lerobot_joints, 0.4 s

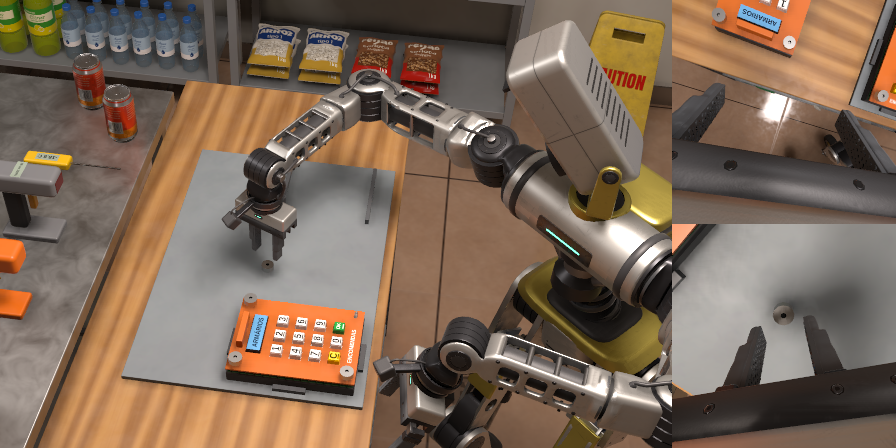R joints 67 82 -69 96 -93 89 -6, 393 -463 73, 0 0 -100, 34 -94 0, 39. L joints 108 30 -94 88 -83 72 -160, 540 65 234, 33 -27 -90, -64 -77 0, 110. Torso joints 413. Base. Camera 1146 654 1472, -45 -55 -70, -79 61 3
{"right_j1.pos": 66.8, "right_j2.pos": 81.7, "right_j3.pos": -68.7, "right_j4.pos": 96.4, "right_j5.pos": -93.4, "right_j6.pos": 88.8, "right_j7.pos": -5.8, "right_grip.pos": 35, "left_j1.pos": 108.0, "left_j2.pos": 30.3, "left_j3.pos": -93.8, "left_j4.pos": 88.4, "left_j5.pos": -83.0, "left_j6.pos": 71.6, "left_j7.pos": -160.2, "left_grip.pos": 100, "t1.pos": 413.3, "forward.pos": 0.0, "left.pos": 0.0, "turn_left.pos": 0.0}

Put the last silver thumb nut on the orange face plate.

{"right_j1.pos": 62.8, "right_j2.pos": 80.9, "right_j3.pos": -70.7, "right_j4.pos": 95.6, "right_j5.pos": -94.9, "right_j6.pos": 83.0, "right_j7.pos": -16.3, "right_grip.pos": 35, "left_j1.pos": 108.0, "left_j2.pos": 30.3, "left_j3.pos": -93.8, "left_j4.pos": 88.4, "left_j5.pos": -83.0, "left_j6.pos": 71.6, "left_j7.pos": -160.2, "left_grip.pos": 100, "t1.pos": 413.3, "forward.pos": -0.3, "left.pos": 0.0, "turn_left.pos": 0.0}
